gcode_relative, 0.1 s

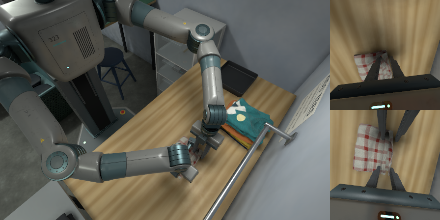R 727 -1 816, 3 17 -98, 100 0 3, 36. L 729 118 817, 4 -17 -98, 100 1 4, 36. Base. Camera 823 -219 1608, -39 42 -82, 74 67 0

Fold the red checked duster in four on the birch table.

G4 P0
